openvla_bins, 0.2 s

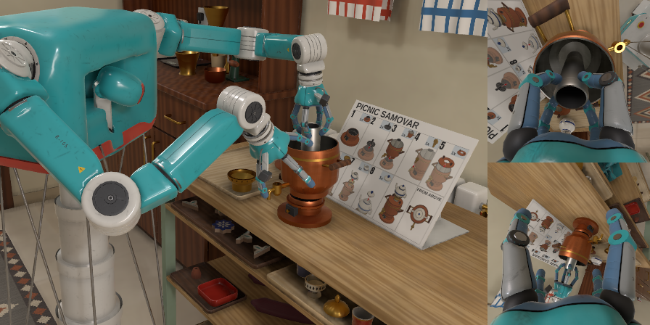R 91 11 1158, 45 53 72, -61 -41 68, 126, tips 0 -73 123, 72 0 123, 0 72 123, -72 0 123. L 180 -82 1416, 10 92 39, -49 38 -78, 41, tips 0 27 122, 22 0 122, 0 -27 122, -34 0 123. Base. Camera 675, 4 -93 -36

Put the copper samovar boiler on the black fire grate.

128 128 128 128 128 128 255 128 128 128 128 128 128 128 128 128 128 128 128 128 129 127 127 129 130 53 128 129 128 129 128 128 128 128 128 128 128 128 128 128 128
